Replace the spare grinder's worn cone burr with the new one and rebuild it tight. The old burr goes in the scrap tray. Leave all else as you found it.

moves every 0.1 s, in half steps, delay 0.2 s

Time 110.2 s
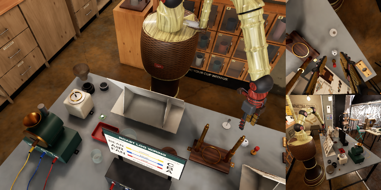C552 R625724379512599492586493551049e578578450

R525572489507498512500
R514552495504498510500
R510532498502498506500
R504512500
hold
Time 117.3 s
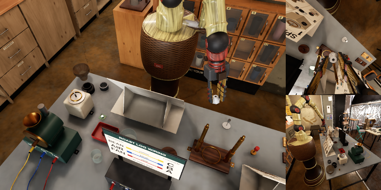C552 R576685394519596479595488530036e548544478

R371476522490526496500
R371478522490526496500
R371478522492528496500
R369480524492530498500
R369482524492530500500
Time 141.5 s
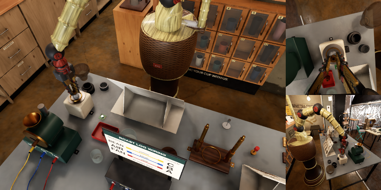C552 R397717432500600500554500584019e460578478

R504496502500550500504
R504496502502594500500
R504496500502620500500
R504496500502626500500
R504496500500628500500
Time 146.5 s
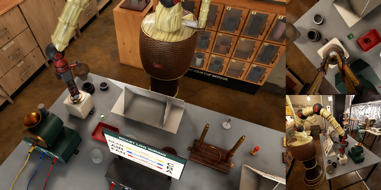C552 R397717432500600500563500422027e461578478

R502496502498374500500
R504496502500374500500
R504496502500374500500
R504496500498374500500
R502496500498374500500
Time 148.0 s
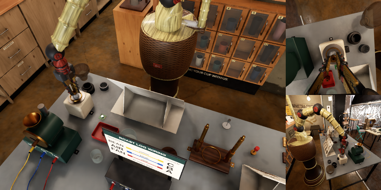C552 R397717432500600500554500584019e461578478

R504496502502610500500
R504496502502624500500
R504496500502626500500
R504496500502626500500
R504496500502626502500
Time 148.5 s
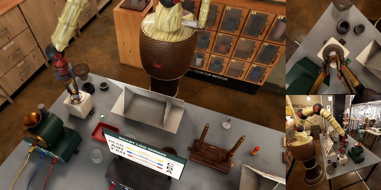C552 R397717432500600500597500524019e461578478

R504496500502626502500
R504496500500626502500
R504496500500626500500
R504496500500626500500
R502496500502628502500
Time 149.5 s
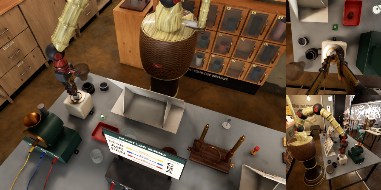C552 R397717432500600500461500408019e461578478

R502498500502626502500
R502498500502626502500
R502498500502626502500
R502498502500626502500
R502498502500628502500
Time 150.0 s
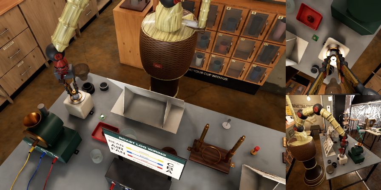C552 R397717432500600500400500493019e461578478

R502498502500600502500
R502498502500554502500
hold
hold
hold
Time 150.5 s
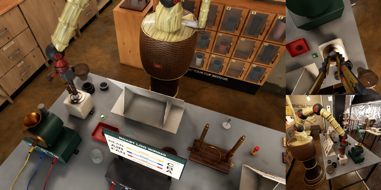C552 R397717432500600499425500567019e460578478

R502496502502498500510
R502496502502498500509
hold
hold
hold
hold
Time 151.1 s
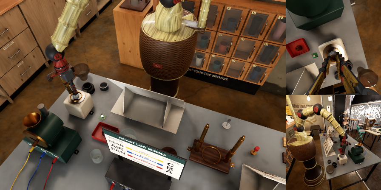C552 R397717432500600500425500566020e460578478

R504496500498474500500
R504496500498428500500
R504496502498390500500
R504496502500374500500
R504496502498374500500
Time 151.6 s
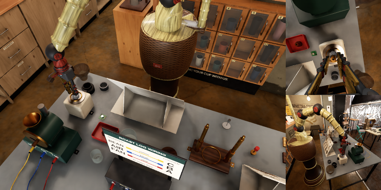C552 R397717432500600500413500549028e461578478

R502496500498374500500
R502496502498374500500
R502496502500374500500
R504496502500374498500
R504496500500374498500
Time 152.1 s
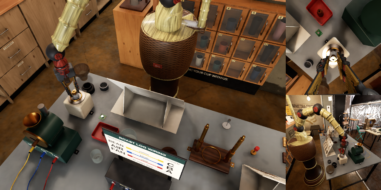C552 R397717432500600500417499444028e461578478

R502496500498374500500
R502496502498374500500
R502496502498374500500
R502496502500374500500
R504496500500374500500
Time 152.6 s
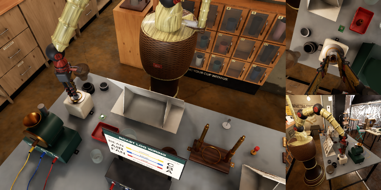C552 R397718432500600500512500401028e461578478

R504496500500372498500
R504496500498372498500
R502496502498374500500
R502496502498374500500
R502496502498374500500
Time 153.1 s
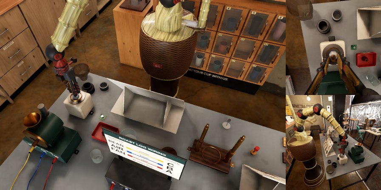C552 R397717432500600500594500467028e461578478

R504496502498374500500
R504498502500374500500
R504496500500400500482
R502496500500448500500
hold
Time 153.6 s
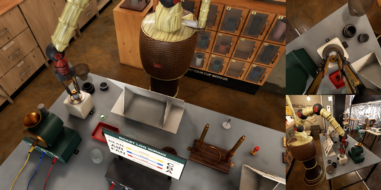C552 R397718432500600500572500570028e461578478

hold
R504496502500500500500
hold
hold
hold
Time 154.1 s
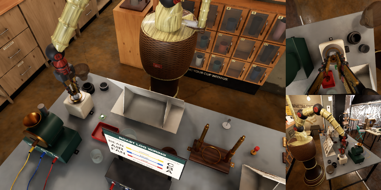C552 R397718432500600500554500584019e461578478

hold
hold
R504496502500524500500
R504496502500568500500
R504496502500602500500
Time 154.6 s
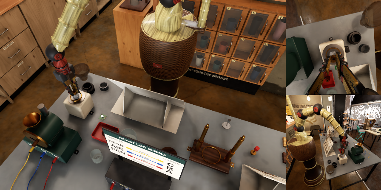C552 R397718432500600500554500584018e461578478

R504496502502616502500
R504496502502618502500
R504496500502618500500
R504496500500618500500
R504496500500616500500
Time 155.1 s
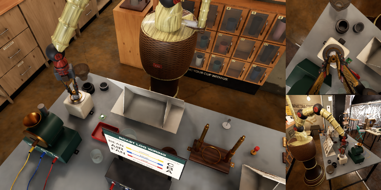C552 R397718432499600500598500519018e461578478

R504496500500616500500
R504496500502618502500
R504496500502618502500
R504496500502618500500
R504496500500618500500
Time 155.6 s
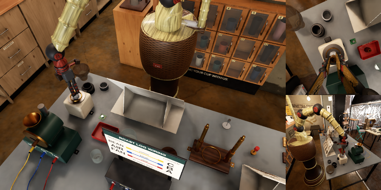C552 R397718432500600500567500426018e461578478

R502496500502618502500
R502496500502614502500
R502496500502606502500
R502496500500596500500
R502496500500588500500
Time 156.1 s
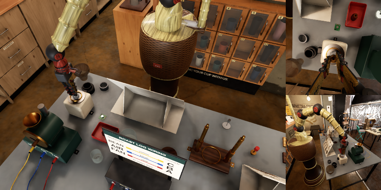C552 R397718432500600500471500404018e461578478

R502496500500578500500
R502496500502568500500
R502496500502560502500
R502496500500554502500
R502496500500540502500
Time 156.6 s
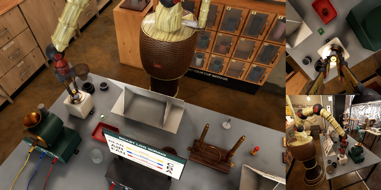C552 R397718432500600500415500448018e460579478

R502496502500520500500
hold
hold
R502496502500502500515
hold
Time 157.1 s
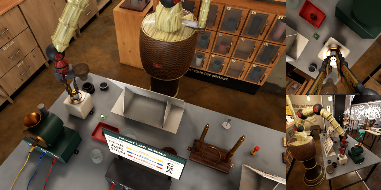C552 R397718432500600500404500473019e461578478

hold
hold
hold
hold
hold
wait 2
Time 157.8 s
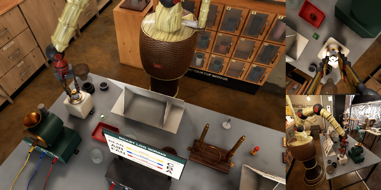C552 R397718432500600500404500474034e461578478

hold
hold
R502486502
R504474502
R508456508498502502500
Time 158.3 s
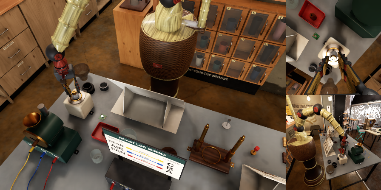C552 R397718432500600500404500474034e461578478

R515448519496506502540
R526442537494514504500
R539444558490520504500
R553452578488528505500
R564466591484534507500
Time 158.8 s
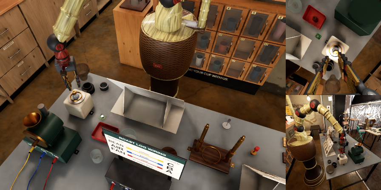C552 R401707437498600497402497480034e465570483

R568486595484536507500
R568504593482536505500
R564528589482538503500e524480549
R560544587482538505500
R554552581484536505500
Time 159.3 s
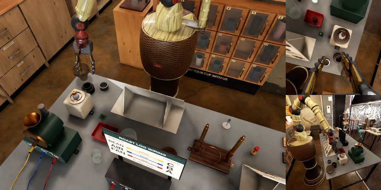C552 R416703460489598483401490510062e479553500

R551550574484532503500
R545554564484530503500
R544564556482532505500
R536570544482530505500
R523562527484524503500e531570525
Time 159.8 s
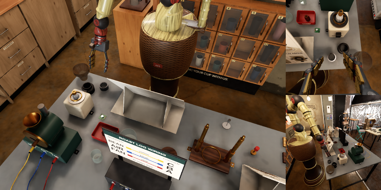C552 R428717478479594473409491540074e490560514

R513554515488518501500
R506552506488516501500
R506556504486516503500
R506560506486518503500
R504554506488516503500
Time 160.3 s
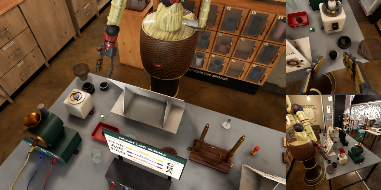C552 R432733483471589466418496557074e498577520

R502540504490512502500
R504522502492508502500
R504508500
hold
hold
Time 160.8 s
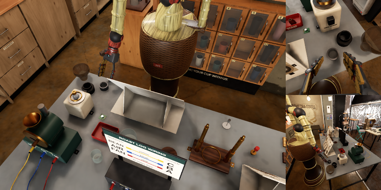C552 R432744484466586461425500566074e488586519

hold
R500502500
R498506498
R498512494500498500500
R494518490
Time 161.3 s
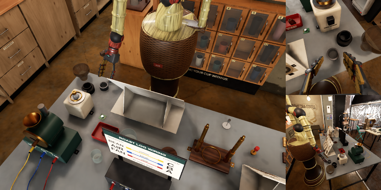C552 R432745484466586461425500566074e487587519

R493526488500498500500
R491530486500498500500
R491526488500498502500
R492522490500498502500
R496514494
